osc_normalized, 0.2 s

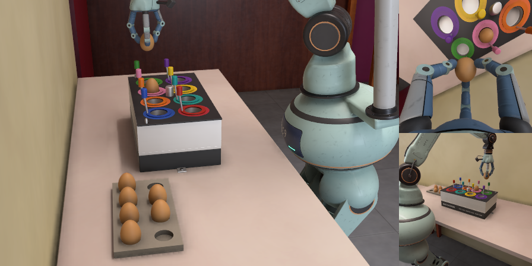R 446 -281 287, -1 1 -100, 90 44 0, 38, tips 0 -27 147, 24 13 147, -23 14 147. Base. Camera 589 1263 655, -18 -90 -41, -98 20 -1

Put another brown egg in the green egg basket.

[-0.006, -0.091, -0.206, 0.000, 0.000, 0.000, 0.67, 0.000, 0.000, 0.000, 0.000, 0.000, 0.000, 0.000, 0.000, 0.000, 0.000, 0.000, 0.000]
